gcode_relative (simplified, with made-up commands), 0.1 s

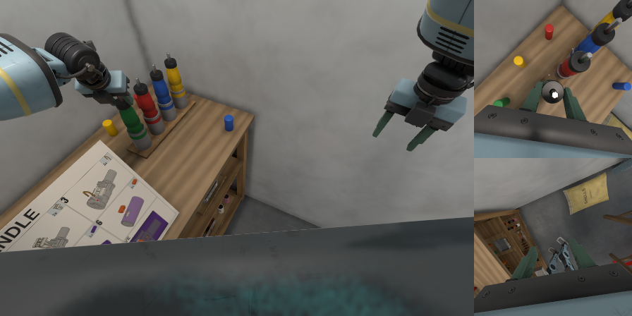R 416 -382 272, 0 0 -100, -62 -78 0, 62. L 661 296 213, 42 0 -91, -1 -100 0, 40. Base. Head -4 54. Camera 108 -5 657, 59 -4 -81, -7 -100 0

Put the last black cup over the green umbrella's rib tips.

T2 G91 G1 X0.0 Y0.0 Z0.0 A0.0 B0.0 C0.0 S62.4
